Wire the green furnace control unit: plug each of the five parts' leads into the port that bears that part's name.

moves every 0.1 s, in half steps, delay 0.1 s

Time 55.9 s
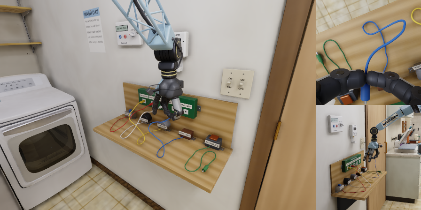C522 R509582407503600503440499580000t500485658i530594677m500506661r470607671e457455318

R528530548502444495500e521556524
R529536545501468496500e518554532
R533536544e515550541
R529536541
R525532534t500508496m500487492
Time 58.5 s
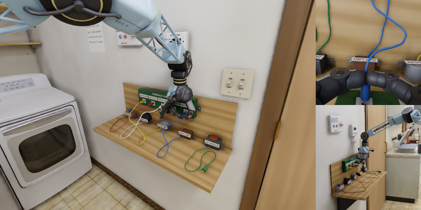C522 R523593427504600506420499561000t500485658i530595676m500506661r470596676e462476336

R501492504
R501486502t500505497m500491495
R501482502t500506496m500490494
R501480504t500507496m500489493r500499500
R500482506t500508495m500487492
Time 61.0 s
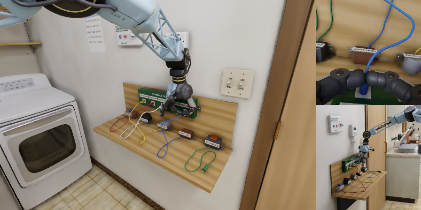C522 R523589429509599514416500555000t500484660i530595676m500506662r470595676e462473330

Rt500511493i500499500m500485490
R501496502
hold
R500498500500500500500
hold
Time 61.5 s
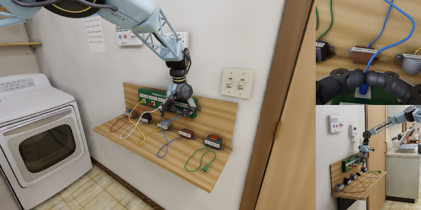C522 R523589429509599514416500555000t500484660i530594676m500506662r470595676e462473330

hold
hold
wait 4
R500498500505500496500t500510493i500501500r500501500
R498494501509500495500t500503495i500509496m500496494r500509495
R497488499509498495500t500491498i500522488m500514498r500519489
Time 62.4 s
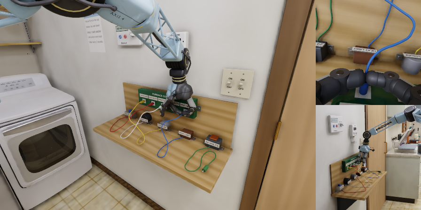C522 R523589429511598517416500555000t500484660i530596675m500506661r470596676e462472328

R493482492t500483499i500522487m500525499r500521487
R481470475500502500500t500481500i500516489m500526501r500521486
R466466453498510505500t500487500i500513490m500517500r500515489
R460462429494528508500m500507500
R456466414492548513500t500498500r500503497e477432459
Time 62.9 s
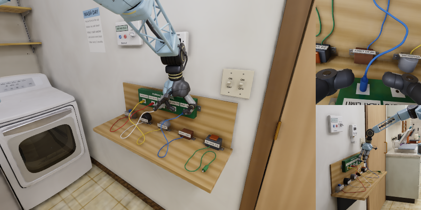C522 R518582420511598516421499561042t500466658i530623658m500532660r470624658e459461320

R463476409491570516500t500499500e475436466
R470490409494586519500
R484498406497598520500
R497500408499608522500
R516500420502614523500e492486477
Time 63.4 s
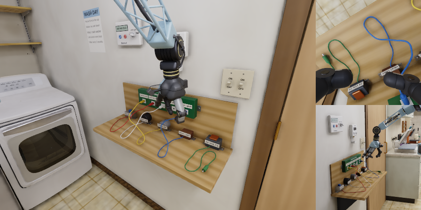C522 R512579397504600507486494599044t500465658i530625657m500532660r470625657e453447313

R535500437506616523500
R546500452511616519500
R551500458514614514500
R550498461514614510500e493490486
R549500459513612506500e489480493
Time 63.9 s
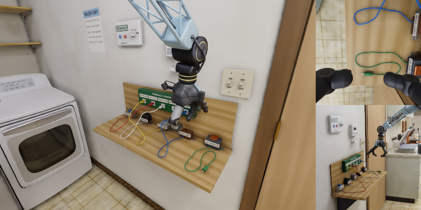C522 R522579384500599515578491562044t500465658i530625657m500532660r470625657e452446309

R547504460510606503500e487472511
R541512466506600500500e488470532
R537522472504598499500e491476552
R534540475502594499500
R531552479499590498500
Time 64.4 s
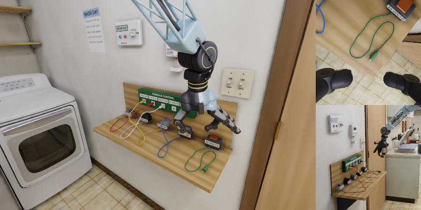C522 R533583375513598515597491476044t500465658i530625657m500532660r470625657e450441318

R527566486497580499500
R524576496497566499500
R518586502499544498500
R513588506499522498500
R507582508
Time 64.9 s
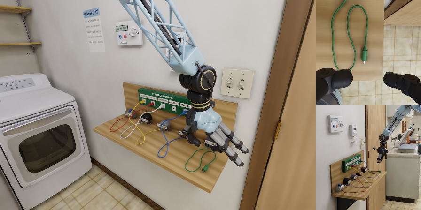C522 R539603373519598507573491432044t500465658i530625657m500532660r470625657e454451336

R506574511e521560518
R503558508e516546509
R502538506
R501516504
hold
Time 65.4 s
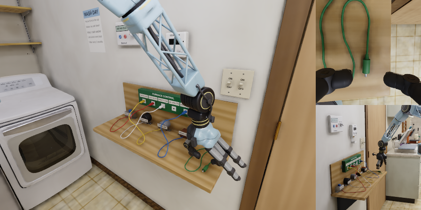C522 R540615375519598506573490432044t500465658i530625657m500532660r470625657e457461338

hold
hold
R503506501t500504500m500497500
R506512504t500507500m500495500
R512522509498502501500m500495500
R515530512m500495500
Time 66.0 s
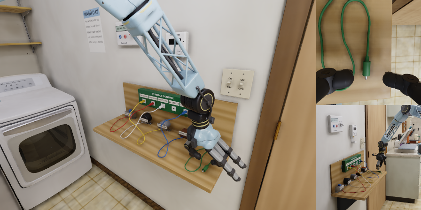C522 R541617376519598506573490432037t500469658i530625657m500529660r470625657e458464340

R517534513498500501500t500503500m500495500
R517530511m500495500
R512524509t500503500m500495500
R506518506t500503500m500495500
R503512503t500504500m500495500
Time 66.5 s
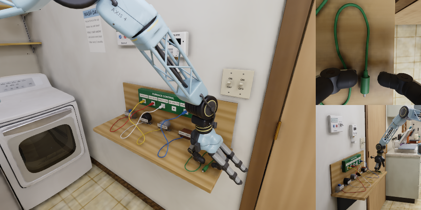C522 R545624379518598505573490432026t500473658i530625657m500522660r470625657e460473342

R500506500t500504500m500495500
Rt500504500m500495500
R498502501t500504500m500495500
Rt500504499m500495500
Rt500504499m500495500
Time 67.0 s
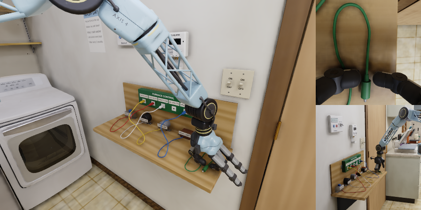C522 R545626379519598505573489432013t500478659i530625657m500515660r470625657e460474343

Rt500505499m500495500
Rm500495500
Rt500504500m500495500
Rt500504500m500495500
Rt500505500m500498500
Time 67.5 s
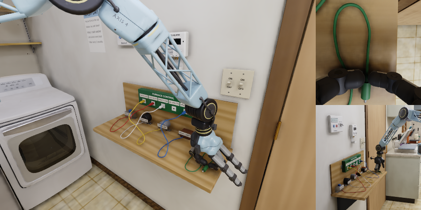C522 R545626379519598505573489432001t500483658i530625657m500508660r470625657e460474343

Rt500502498i500499501m500495497r500499501
Ri500497502r500495504
Rt500503498i500496503m500493496r500494505
Ri500496503r500493506
R500496500i500492506m500493497r500494505
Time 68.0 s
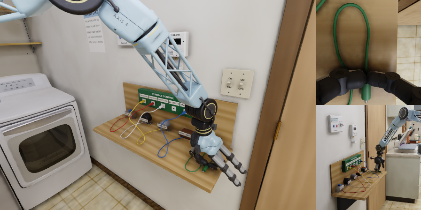C522 R545626379519598505573489432000t500485657i530621660m500507660r470620660e460474343

R500488500t500504498i500492506m500492496r500492506
R499474498t500505497i500492506m500491495r500492506
R498458494i500492505r500492505
R495440491500498500500i500492505r500492505
R489426487500496500500t500505498i500492505m500492496r500492505
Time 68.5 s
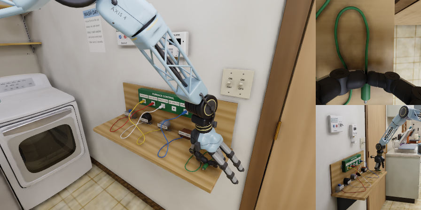C522 R545620378519598505573489432000t500485658i530610668m500506660r470609669e458467341

R486410486500482500500i500492505m500493496r500492505e484428455
R484404485499464503500t500504498i500492505r500492504
R479402488499442503500t500505497i500491504m500492495
R472404499498422505500t500506497i500493503m500491494r500496502
R466408512495408504500t500507496i500495502m500489493r500496502
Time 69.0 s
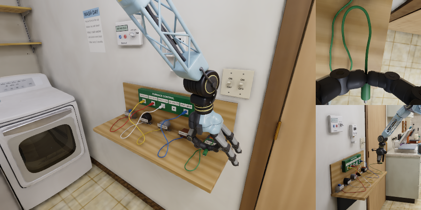C522 R540597376517598510590489457000t500485658i530598675m500507661r470598675e454450326

R462420524495400504500m500488492
R453438536493396505500t500508495m500487491e498496448
R444458545491394505500e502506465
R438476552491394503500e504510486
R435490555489394500500m500487492e504510501
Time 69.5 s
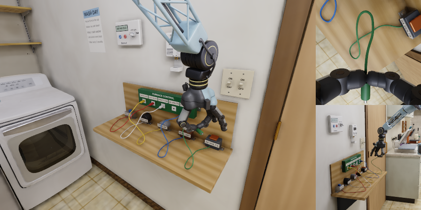C522 R528581384503599512590492544000t500485658i530595676m500507660r470595676e453446315

R432500554489394498500
R432500554490394497500
R435500557492394494500
R439500562493394492500e504508518
R445500571495394491500
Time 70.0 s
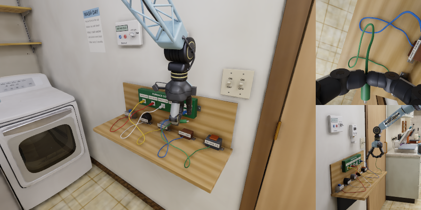C522 R512580398499600504517496598000t500485658i530595676m500506661r470595676e453448319

R453502576497394492500
R461506580499398492500
R469514579502408493500e516536526
R477522574502426493500e516542528
R491530565502448495500e516546533
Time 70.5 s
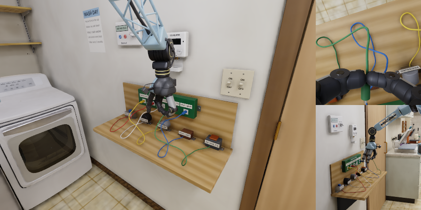C522 R501582417503600504435499576000t500485658i530595676m500506661r470595676e456455326

R502534559501468497500e513544538
R510534552e512544540
R517534543t500508496m500488493
R520532531t500507496i500499501m500489493r500499500
R517526524t500504498m500493496
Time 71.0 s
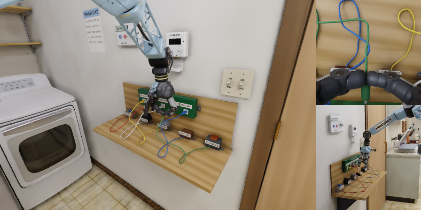C522 R503591430503600505421500561000t500485658i530595676m500507661r470595676e459466336

R514518514501500497500
R507512508
Ri500501499r500501500
hold
hold
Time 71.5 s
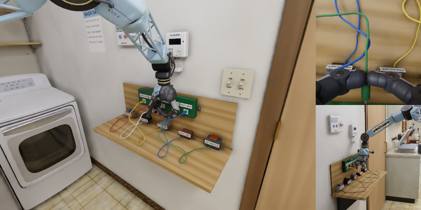C522 R505594433504600505421500561000t500485658i530594676m500507661r470595676e459469338

hold
R503498503
R504496505500498500500
R508494510
R508494512
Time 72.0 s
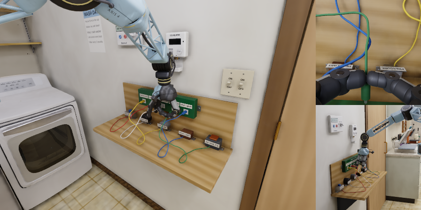C522 R506594434504600505421500561000t500485658i530595676m500507661r470595676e459469339

R510494516
R512494515
R511496513t500505497m500491495
R508496510t500505498i500499501m500492496
R505498507t500504498m500493496
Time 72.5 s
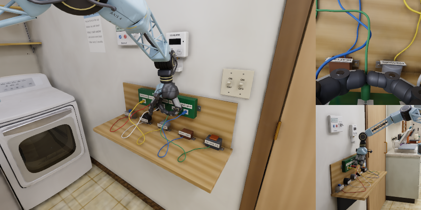C522 R508593438504600505420500561000t500485658i530595676m500507661r470595676e459471342

R504498505
R503498503
R503494503t500505497m500492495
R501490504t500506497m500491495
R501484504m500490494
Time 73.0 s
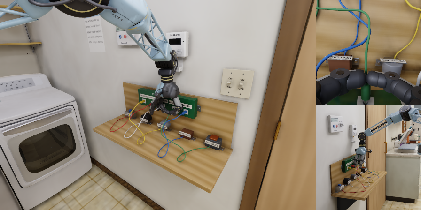C522 R509592438504600505420500561000t500485658i530595676m500507661r470595676e459471343

R501482504t500507496m500489493
R502482506t500508495m500487492
R502486506t500509495m500486491
R502490506
hold
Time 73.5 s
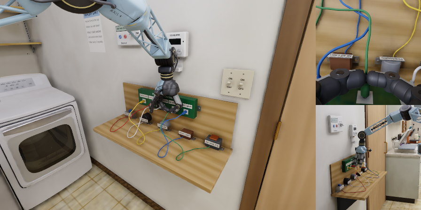C522 R509589439504600505421500561000t500485659i530595676m500507661r470595676e459469343

hold
hold
hold
hold
R504494505504498499500
R507494508507494495500
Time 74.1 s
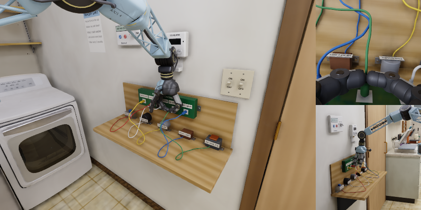C522 R509589439504600505420500561000t500485659i530595676m500507661r470595676e459469343

R510496511510492492500e505504483
R512496517512490492500
R514496521513492493500
R514496522509492495500
R517494524
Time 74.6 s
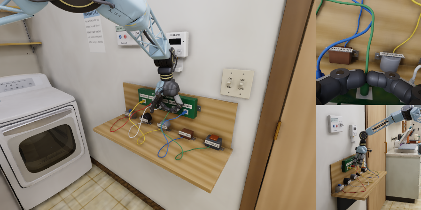C522 R510589440508599513417500556000t500485659i530595676m500507661r470595676e460470338

R516494528
hold
hold
R512494521
R508494516
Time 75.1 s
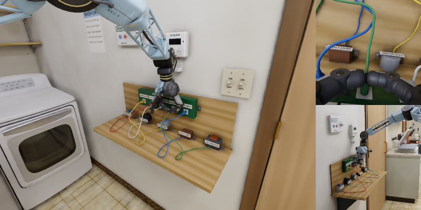C522 R510589440509599513417500555000t500485659i530595676m500507661r470595676e460469338

R501494510
R498494505
R499494503
R499494503502498499500
hold
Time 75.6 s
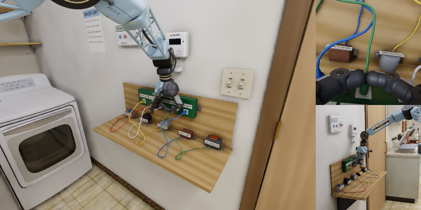C522 R510589440509599514416500554000t500484660i530595676m500507661r470595676e460468337

hold
R500500500500500500500
hold
hold
hold
R500496500505500496500t500510494m500485491
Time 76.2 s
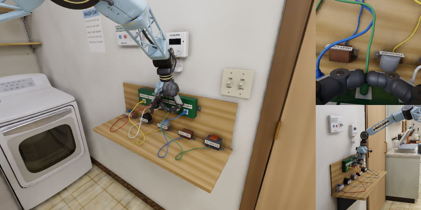C522 R510589440509599514416500555000t500485659i530595676m500507661r470595676e459468337

R498494501509498495500t500506495i500504498m500491493r500504498
R497486499509498495500t500495498i500517491m500507497r500516491
R494480496509498495500t500484498i500524485m500522499r500522487
R484466485512500492500t500481499i500521486m500525500
R472460468516500490500i500514489r500515488
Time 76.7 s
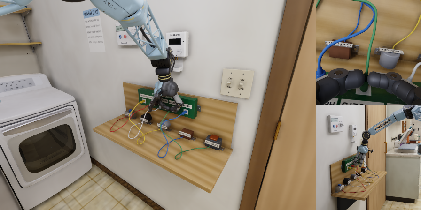C522 R509587440513597520416500554017t500477658i530612667m500518659r470612667e458462332

R462450448521500486500i500509492r500510491
R457450439526500484500t500497500e463410415
R456458443524498485500e460416429
R462470454521498488500r500502499e462428454
R469478460517500490500i500501500e465436472
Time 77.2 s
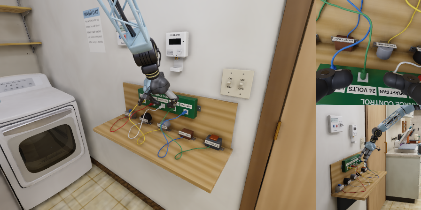C522 R500575427525589538416501554043t500466658i530624657m500532660r470624657e450441315

R470486464516500490500e476462464
R473494467513498493500e496500440
R479498469513500493500e510536414
R482500473513500493500e514554404
R481498475513500493500
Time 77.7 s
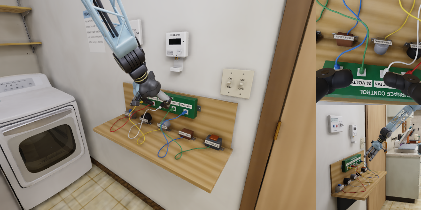C522 R493573419532582549416500554043t500466658i530625657m500532660r470625657e448442299

R483496476511500494500
R490498483509500495500
hold
hold
R499500503
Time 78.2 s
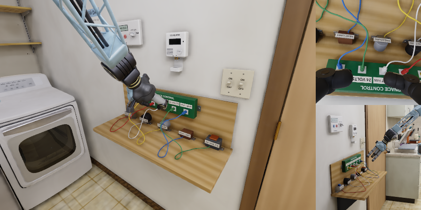C522 R490572415535577554416500554043t500466658i530625657m500532660r470625657e450450287

hold
hold
hold
hold
hold
